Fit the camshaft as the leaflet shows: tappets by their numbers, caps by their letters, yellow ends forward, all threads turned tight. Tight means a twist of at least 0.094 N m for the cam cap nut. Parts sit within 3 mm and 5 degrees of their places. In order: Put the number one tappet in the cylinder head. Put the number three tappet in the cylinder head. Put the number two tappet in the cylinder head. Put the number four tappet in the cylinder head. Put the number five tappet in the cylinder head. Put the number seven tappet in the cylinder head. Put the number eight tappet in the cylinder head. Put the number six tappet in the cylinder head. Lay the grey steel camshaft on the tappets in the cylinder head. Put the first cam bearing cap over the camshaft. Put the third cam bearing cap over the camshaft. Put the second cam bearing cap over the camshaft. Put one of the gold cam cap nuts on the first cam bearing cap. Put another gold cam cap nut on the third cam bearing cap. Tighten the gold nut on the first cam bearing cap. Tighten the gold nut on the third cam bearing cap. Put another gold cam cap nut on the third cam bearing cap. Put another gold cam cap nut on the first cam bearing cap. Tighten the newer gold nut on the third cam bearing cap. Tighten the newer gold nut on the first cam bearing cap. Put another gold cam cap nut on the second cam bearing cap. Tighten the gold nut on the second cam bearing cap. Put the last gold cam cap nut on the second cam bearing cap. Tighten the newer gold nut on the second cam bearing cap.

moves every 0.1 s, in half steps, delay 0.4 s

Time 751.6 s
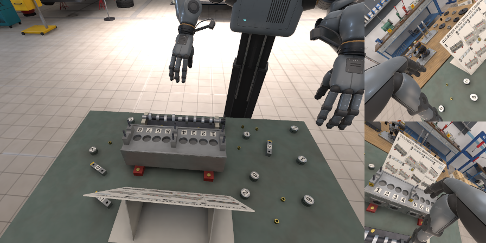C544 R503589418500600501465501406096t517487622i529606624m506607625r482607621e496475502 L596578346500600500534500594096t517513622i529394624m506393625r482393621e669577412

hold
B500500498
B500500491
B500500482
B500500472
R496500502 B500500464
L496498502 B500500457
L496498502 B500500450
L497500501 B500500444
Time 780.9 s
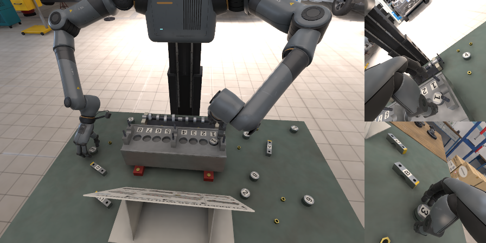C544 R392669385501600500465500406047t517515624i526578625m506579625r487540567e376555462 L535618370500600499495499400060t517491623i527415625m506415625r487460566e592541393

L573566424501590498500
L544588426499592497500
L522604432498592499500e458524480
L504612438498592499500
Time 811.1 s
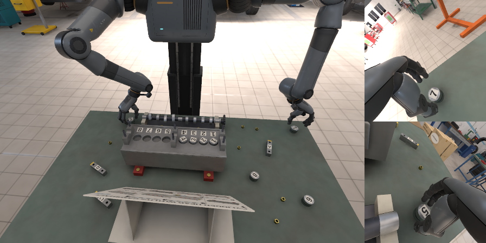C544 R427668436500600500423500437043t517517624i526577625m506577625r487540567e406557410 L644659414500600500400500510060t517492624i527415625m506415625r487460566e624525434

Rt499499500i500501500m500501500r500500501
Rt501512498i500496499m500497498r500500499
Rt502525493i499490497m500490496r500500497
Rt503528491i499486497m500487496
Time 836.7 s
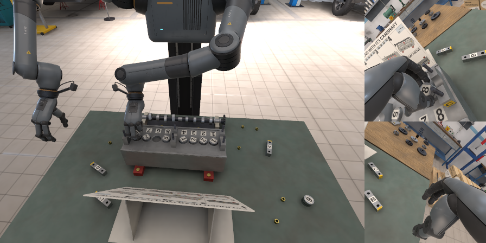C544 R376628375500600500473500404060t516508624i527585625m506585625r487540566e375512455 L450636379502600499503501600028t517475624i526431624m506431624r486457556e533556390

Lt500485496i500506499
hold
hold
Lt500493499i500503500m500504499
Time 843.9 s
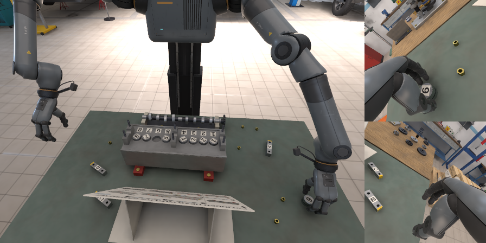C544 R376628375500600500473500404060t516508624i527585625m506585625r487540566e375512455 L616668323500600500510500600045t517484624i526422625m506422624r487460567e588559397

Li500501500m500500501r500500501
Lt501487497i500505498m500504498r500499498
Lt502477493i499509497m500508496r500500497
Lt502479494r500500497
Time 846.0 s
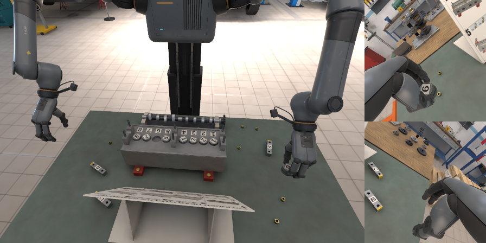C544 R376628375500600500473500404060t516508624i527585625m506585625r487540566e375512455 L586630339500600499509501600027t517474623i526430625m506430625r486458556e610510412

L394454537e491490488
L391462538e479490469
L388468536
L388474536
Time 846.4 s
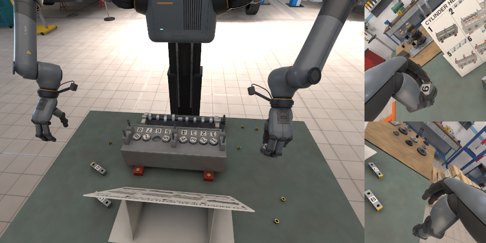C544 R376627376500600500473500404060t516508624i527585625m506585625r487540566e375512455 L566616349500600499509501600027t517474623i526430625m506430625r486458556e615509420

L386482535
L386490532
L384492531e416506422
L382494530
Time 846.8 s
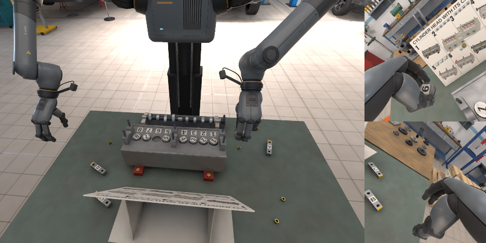C544 R376628375500600500473500404060t516508624i527585625m506585625r487540566e375512455 L541608357500600499509501600027t517474623i526430625m506430625r486458556e608507411

L381496532
L385500534
L386510532e380516452
L388524531e374522462
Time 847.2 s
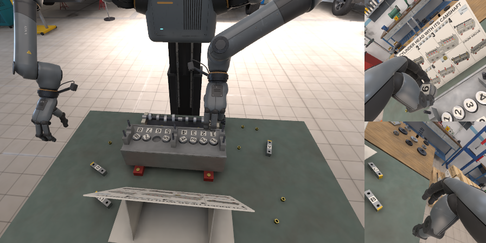C544 R376627375500600500473500404060t516508624i527585625m506585625r487540566e375512455 L519606364500600500509500600027t517474623i526430625m506430625r486458556e596509398

L397546529500502500500
L410568526
L436582518
L463586511
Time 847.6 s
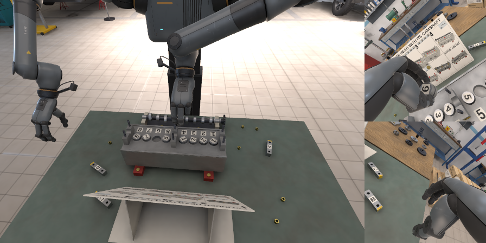C544 R376628375500600500473500404060t516508624i527585625m506585625r487540566e375512455 L493606371500600500509500600027t517474623i526430625m506430625r486458556e572512385

L485576505
L496558502
L500532500
hold
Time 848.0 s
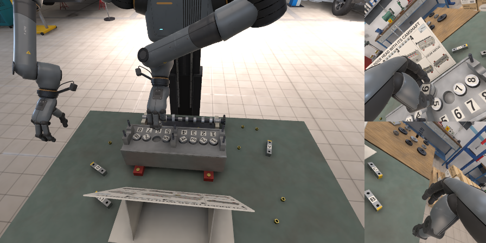C544 R376628375500600500473500404060t516508624i527585625m506585625r487540566e375512455 L472622377500600500510500600027t517474623i526430625m506430625r486458556e546528382

L502500501
hold
hold
hold
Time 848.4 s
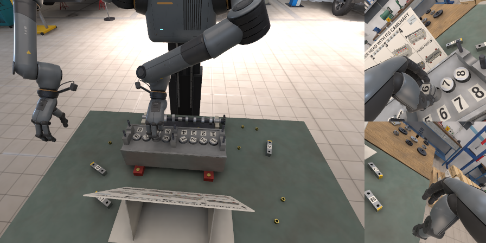C544 R376628375500600500473500404060t516508624i527585625m506585625r487540566e375512455 L471633378500600500510500600027t517474623i526430625m506430625r486458556e544533382

L500502500497500501500
L499504502495500501500
L500510504
L501516503
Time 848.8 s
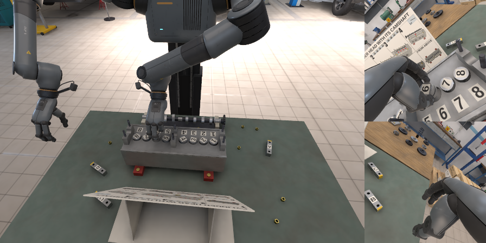C544 R376628375500600500473500404060t516508624i527585625m506585625r487540566e375512455 L471633378500600500510500600027t517474623i526430625m506430625r486458556e544533382

L500518500m500506498
L500518500
L501516498
L500516500
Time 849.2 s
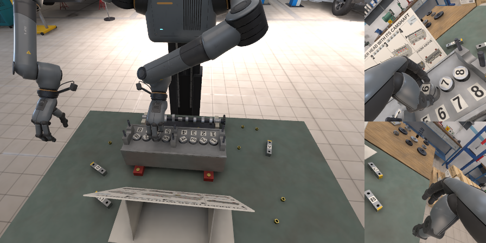C544 R376628375500600500473500404060t516508624i527585625m506585625r487540566e375512455 L471635378499600498510502599027t517474623i526430625m506430625r486458556e543534382

hold
hold
hold
Lt501494499i500503499m500503499
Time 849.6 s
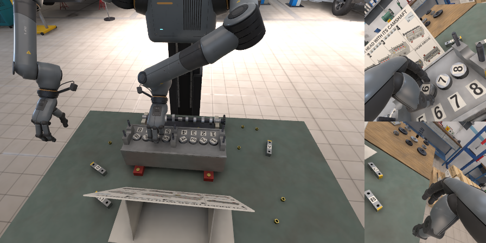C544 R376628375500600500473500404060t516508624i527585625m506585625r487540566e375512455 L471639378499600498510502599027t517474623i526430625m506430624r486458556e542538383

Lt500499500i500501500m500501500
Lt500501500i500499500m500499500
L500498500t500501500i500498500m500498500
Lt500502500i500498500m500497500
L502498501t500502500i500497500m500497500
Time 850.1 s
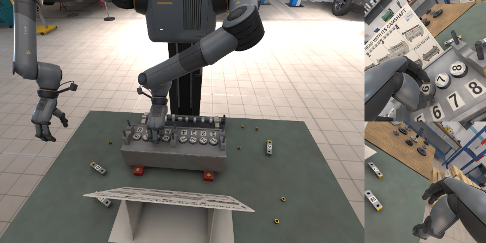C544 R376628375500600500473500404060t516508624i527585625m506585625r487540566e375512455 L471639378499600498510502599028t517475623i526429625m506430625r486458556e542538383

L502498501t500509500i501492500m500492500r500501504
L501494498t500514500i501487500m500488500r500502506
L501478498t500513500i501490500r500502508
L502460501
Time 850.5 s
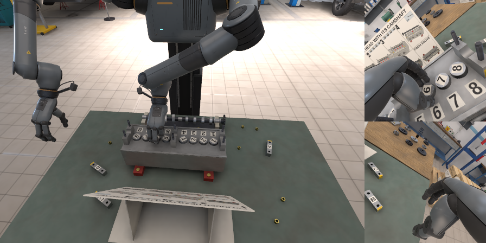C544 R376628375500600500473500404060t516508624i527585625m506585625r487540566e375512455 L471639378499600498510502599033t517476623i526427625m506427625r486458556e542538383

L512440500501500498500r500500504
L520428498
L524428498503500499500
L526436499r500500501
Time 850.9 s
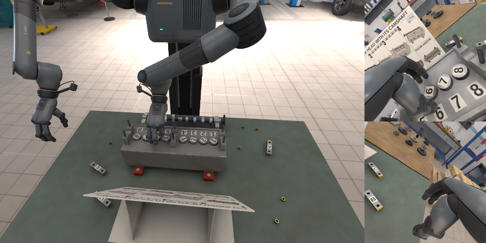C544 R376628375500600500473500404060t516508624i527585625m506585625r487540566e375512455 L471636378499600498510502599058t517490623i527415625m506416625r487460563e542536383

L523452497
L518470497503500499500
L510486499
hold
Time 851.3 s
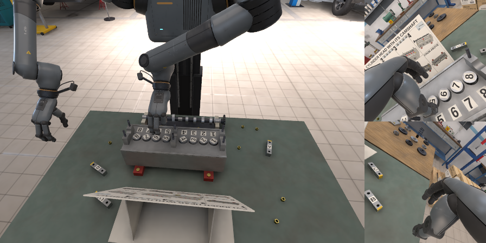C544 R376628375500600500473500404060t516508624i527585625m506585625r487540566e375512455 L475621378500600499510501599060t517492623i527415625m506415625r487460566e549525381

hold
hold
Lt500502501i500497501m500505499
Lt500509501i501490501m500518490
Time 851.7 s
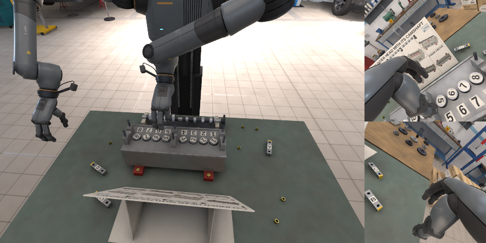C544 R376628375500600500473500404060t516508624i527585625m506585625r487540566e375512455 L479615377500600500510500599060t517492623i527415625m506415625r487460567e554519382

Lt500515500i501484500m500536471
Lt500517498i501486498m500534457
Lt500512498i501491498m500520463
hold
Lm500501493
hold
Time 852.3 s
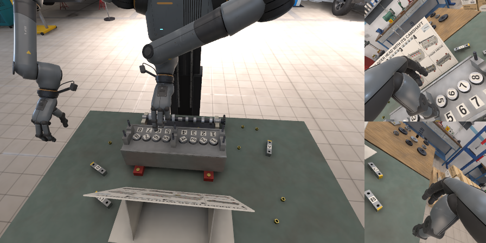C544 R376628375500600500473500404060t516508624i527585625m506585625r487540566e375512455 L479615377500600500510500600064t517501624i528404626m506436613r487460567e554519382

Lm500500499
Rt500499500i500502500m500498500
Rt501494501i501508501m500485494
Rt500486500i501514501m500468478
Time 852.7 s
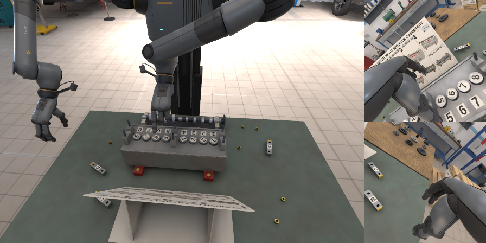C544 R376628375500600500473500404060t516508624i527585625m506585625r487540566e375512455 L479615377500600500510500600070t517512622i529395624m506456575r487460567e554519382

Rt500482499i501513500m500465461
Rt500486498i501511498m500476460
hold
hold
Rm500499496
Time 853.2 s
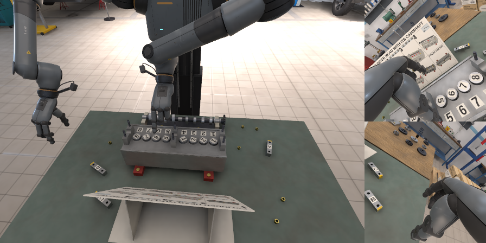C544 R376628375500600500473500404064t516498624i528597626m506560610r487540566e375512455 L479615377500600500510500600070t517512622i529395624m506456575r487460567e554519382

Rm500500498
B497500500
B487500500
B472500500
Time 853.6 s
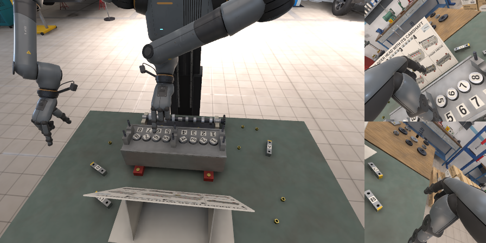C544 R376628375500600500473500404070t517488622i529605624m506544577r487540566e375512455 L479615377500600500510500600070t517512622i529395624m506456575r487460567e554519382

B458500500
B450500499
B447500499
B452500499
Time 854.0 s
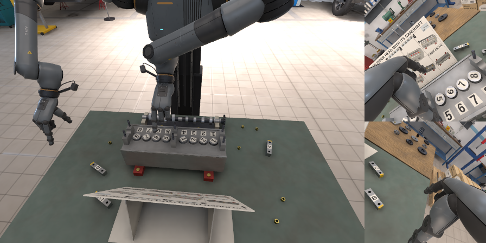C544 R376629379500600501474501404070t516488622i529605624m506544575r487540566e375512460 L479616381500600501510499600070t517512622i529395624m506456575r487460567e555519388

B462500500
B478500500
hold
hold
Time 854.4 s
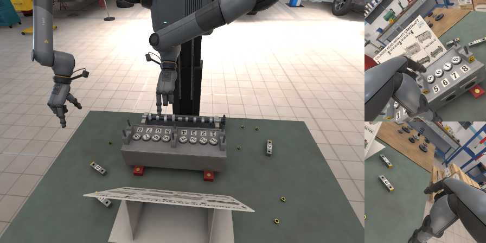C544 R378627402500600500473500404070t516488622i529605624m506544575r487540566e377512477 L481614404500600500510500599070t517512622i529395624m506456575r487460567e556519404

hold
hold
hold
hold
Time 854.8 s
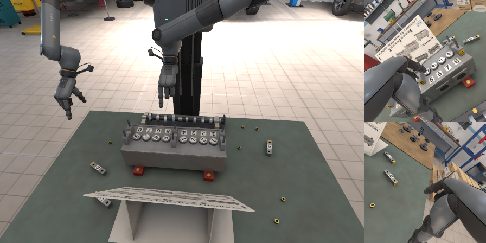C544 R379627410500600500473500404070t516488622i529605624m506544575r487540566e378512489 L482615411500600500510500599070t517512622i529395624m506456575r487460567e557519415

hold
hold
hold
hold
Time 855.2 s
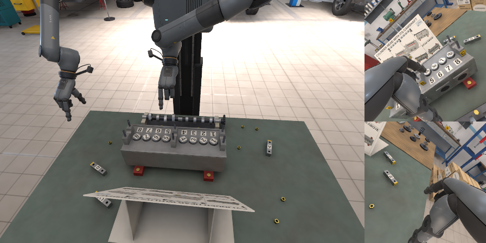C544 R379627409500600500473500404070t516488622i529605624m506544575r487540566e378512488 L482615411500600500510500599070t517512622i529395624m506456575r487460567e557519415

hold
hold
hold
hold
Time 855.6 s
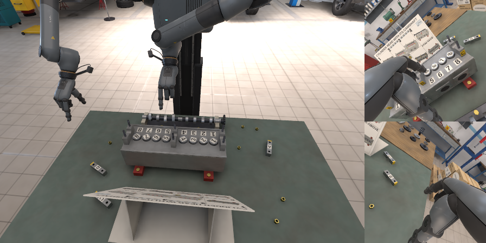C544 R379628408500600500473501404070t516488622i529605624m506544575r487540566e378512488 L482615410500600500510500599070t517512622i529395624m506456575r487460567e557519415

hold
hold
hold
hold
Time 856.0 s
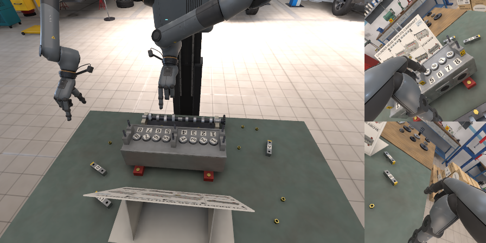C544 R379627409500600500473500404070t516488622i529605624m506544575r487540566e378512488 L482615411500600500510500599070t517512622i529395624m506456575r487460567e557519415

hold
hold
hold
R523498504503498499500t500511502i499495501 L524508507504500500500t500488502i499505501
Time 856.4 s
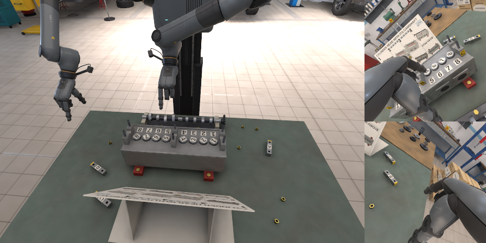C544 R379628409500600500473500404070t516488622i529605624m506544575r487540566e378512488 L482615411500600500510500599070t517512622i529395624m506456575r487460567e557519415

R548498512505498499500t500517502i499489501 L549520515510500499500t500483502i499511501
R577504520507496500500t500516501i499489501 L576538522514500499500t500484501i499511501
R597514525510494499500t500511500i499489500 L593554527517500499500t500488500i499512500
R609520525511494497500t500503500i499489500 L599564529517500499500t500496500i499511500
R610526526511494497500t500503500i499495500 L599570529520500498500t500494500i500502500
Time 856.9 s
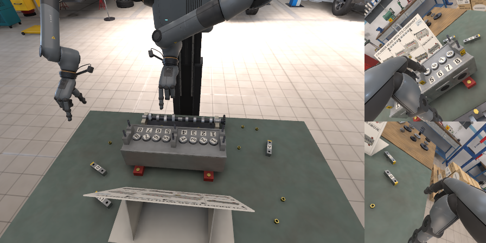C544 R381628409501600501474501403067t517490623i529603624m506544575r487540566e378512488 L483616411500600501510499599067t517510622i529397624m506456575r487460567e559519415

R609528528513494498500t501511499i500495500m500500499r500500499 L598574528520500498500t501486499i500509500m500500498r500500498
R609528528513494498500t500501500i500499500r500500501 L595572528520498498500t500498500i500503500m500500499r500500501
R611528529511494497500t500501500i500496500r500500501 L587568526518498497500t500495500i499508500r500500499
R611528529511494497500t500511499i499485498m500500498r500500498 L577562523515500498500t500506500i500499500m500500501r500500501
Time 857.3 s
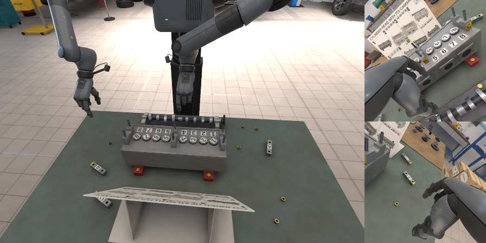C544 R400630414502600508478508403043t517507624i527588625m506544575r487540566e378513485 L502627417501599513510487599042t517493624i527413625m506456575r487460567e573522417

R609530528513494498500t500501500i500498500m500500501r500500499 L557552518512500500500t500504500
R608530529513494498500t500497500i500503500m500500501r500500501 L536540510509500501500
R609530528513494498500r500500501 L517522503505500499500
R606532528513494498500r500500501
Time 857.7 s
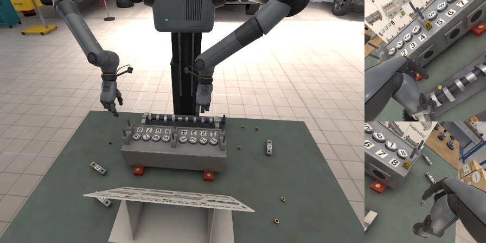C544 R425636420503599517482517403037t517510624i527584625m506544574r487540567e380519473 L523643423503596528509472596032t517486624i527418625m506456574r487460567e586527421

R597530525511496497500e555546435 L500498500
R583528521508496498500e558536441
R563526516507496500500e549530457
R542522511e531524474
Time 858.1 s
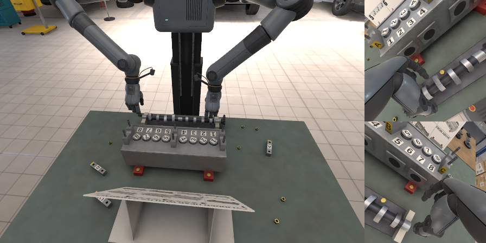C544 R449643426503596526487526404035t517511624i527581625m506544575r487540567e388529457 L532651426503594534509466593036t517490624i527417625m506456575r487460567e590530423

R520514505501498498500
hold
hold
hold
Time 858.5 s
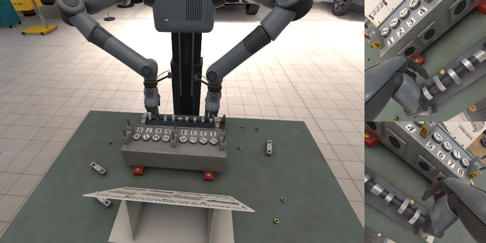C544 R467649431503594533490533406036t517510624i527582625m506544575r487540567e400538444 L532651426503594534509466593037t517490624i527417625m506456575r487460567e590530423

R499518502t500504500i500497500 L499518497t500497500i500502500
R496536502t500506500i500495500 L500536496t500495500i499508500
R496544502 L499542497t500495500i499510500
R498544499i500495500 L499540497t500496500i500505500
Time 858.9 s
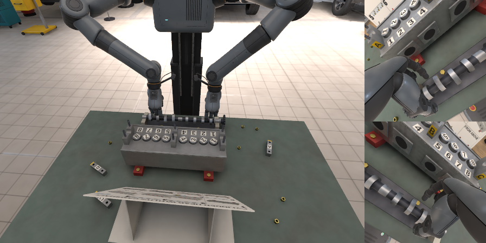C544 R470651432503594534491534406036t517510624i527582625m506544575r487540567e402540443 L532651426503594534509466593037t517490624i527417625m506456575r487460567e590530423

R499538502t500503500i500495500 L498534499t500497500i500503500
R499528502t500503500 L499526502t500497500
R500514500500500500500t500504500 L499514502t500496500
R500504500t500505499i499495499m500500499r500500499 Li500505499
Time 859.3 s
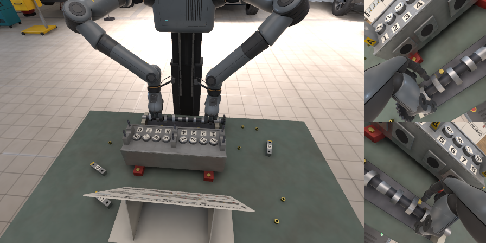C544 R470659432503594534491534406029t517515624i526578625m506544575r487540567e404546443 L532659425504594534509465593028t517485624i526425625m506456575r487460567e588537422

Rt500501500i500499500m500500501r500499500 Li500501500
Rm500500501r500500501
Rt500501500i500499500m500500501r500500501 Lt500498500i500502500
Rt500505500i500496500 Lt500495500i500506500
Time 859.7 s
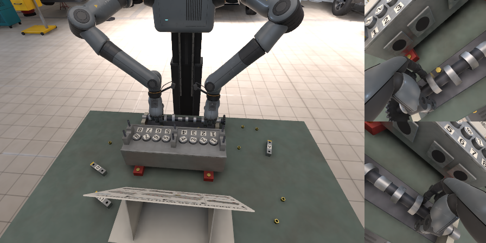C544 R469664432503594534491534406023t517519624i526573625m506544575r487540567e405549443 L532663425503594534509465593023t517481624i526427625m506456575r487460567e587540422

Rm500500499
Rt500504500i500496500 Lt500495500i500506500
Rt500504500i500496500 Lt500495500i500506500
Rt500504500i500496500 Li500506500
Rt500504500i500496500 Lt500496500i500502500
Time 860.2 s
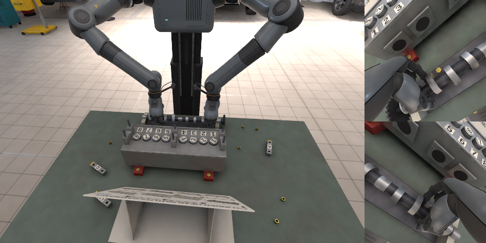C544 R469664432503594534491534406017t517523624i526569625m506544576r487540567e405549443 L532663425503594534509466593017t517478624i525432625m506456575r487460567e587540422

Rt500504500i500496500 L502500501t500496499i499507498
Rt499500500i500499500 Lt501485495i499517493m500500498r500500498
Rt501511497i499490496m500500499r500500498 Lt502475491i498527488m500500497r500500497
Rt502521493i498479492m500500497r500500497 Lt503472489i498529485m500500497
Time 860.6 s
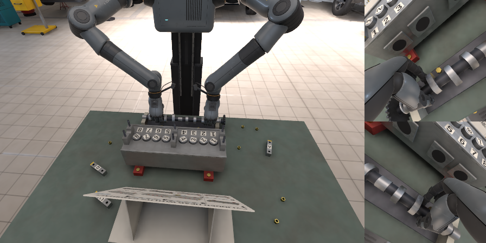C544 R469664432503594534491534406010t517527624i525565625m506544575r487540567e405549443 L532663425503594534509466593010t517473624i525437626m506456575r487460567e587540422

Rt503529489i498473487r500500497 Li498529486m500500497r500500497
Rm500500497r500500497 L500498500m500500497r500500497
Ri498473487m500500497r500500497 L500496500m500500497r500500497
R500492500m500500497r500500497 L500492500m500500497r500500497
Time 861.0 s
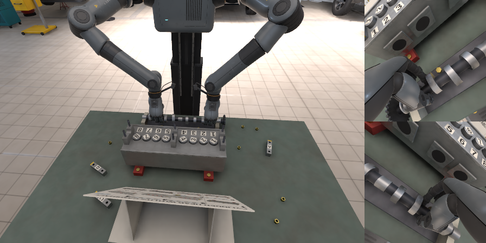C544 R469664432503594534491534406008t517529623i525563624m506544574r487540566e405549443 L532663425503594534509466593007t517471623i525439625m506456573r487460565e587540422

R500474500m500500497r500500497 L500474500
R500452500 L500452500t503474490m500500497r500499497
R498424499i498472487m500500497r500500497 L498424499
R498398499 L499398497m500500497r500499498e518418506
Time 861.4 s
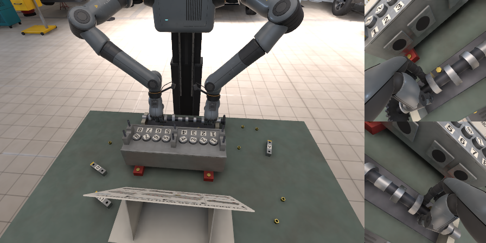C544 R470664432503594534491534406006t517530623i525562624m506544571r487540563e405549443 L532663425503594534508466593006t517470623i525438625m506456569r487460561e587540422

R500388493m500500497r500501498 L500388493
R498392487 L500390488
R497396477 L497394477i497530485m500499499r500499499
R496400467m500501499r500501499 L497398466
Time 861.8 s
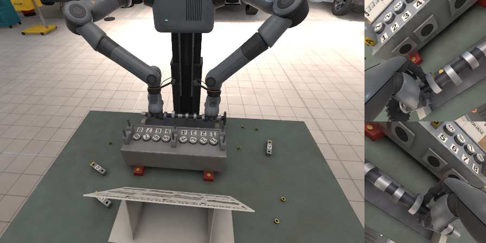C544 R469655432503594534490534407006t517531623i525563625m506544567r487540560e402543443 L532655425503594534508465593006t517470623i525438625m506456566r487459558e589533423

R495408450 L497406450
R494418436 L495418434
R492436419 L492438419
R492456404 L492458407
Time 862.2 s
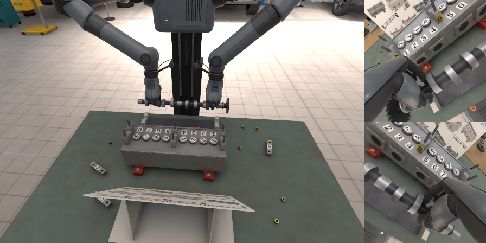C544 R469632429503594534490534406006t517531623i525563625m506544564r487541558e397527446 L531632422504594534509466594006t517470623i525438625m506456564r487458557e594514427

R491476394 L493478398
R492492393e525508473 L492494395e474516478
R491506394e530518469 L491508397e466524471
R491516402e533528468 L491516402e467536469
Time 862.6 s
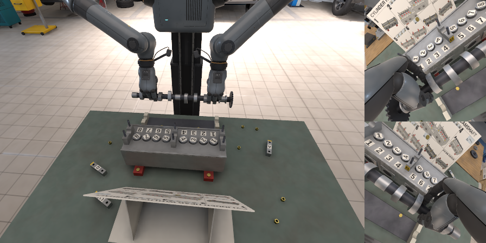C544 R468616415503594534491534407006t517531623i525563625m506545564r487542557e395517449 L530615408504594534509466594007t517470623i525438625m506455563r486458556e597504431

R492530419e532536470 L492530419e469548470
R494542436e531540474 L495542441e471550474
R496544463e523536481 L499544467e476540481
R498536487e515526490 L499534486e484528488
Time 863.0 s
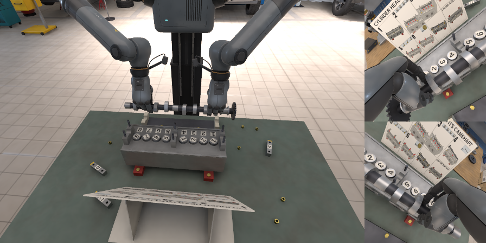C544 R465615390503594535491535407006t517531623i525563625m506545564r487542557e402521442 L528615383504594535509465593007t517470623i525438625m506455563r486458556e590510425

R500518500 L500516500e492518493
Le497502498
hold
hold
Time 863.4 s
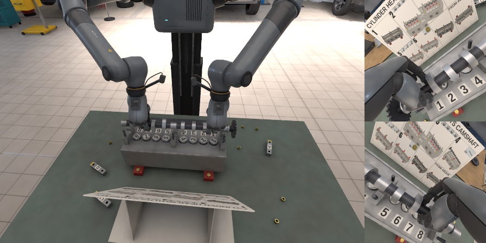C544 R464624378503593536491536407006t517531623i525563625m506545564r487542557e407527438 L527624372504593535509464593007t517470623i525438625m506455563r486458556e586517421

R500500504496500500500 L499496502496500502500
R499508509493498500500 L500500500495502501500
R501510510 L501504503495502501500
R500510507496500500500 L500508504495500501500
